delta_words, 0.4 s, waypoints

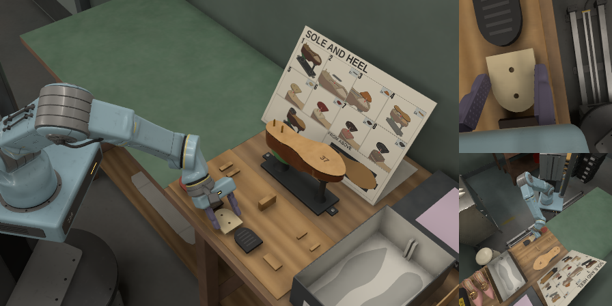R -25 1049 754, 40 77 -49, -78 0 -63, 54. Base. Camera 1073, 0 73 68, 100 0 0

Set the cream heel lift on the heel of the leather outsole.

R right 64 up 108 away 98 tipaway 0 close 4 B500500500
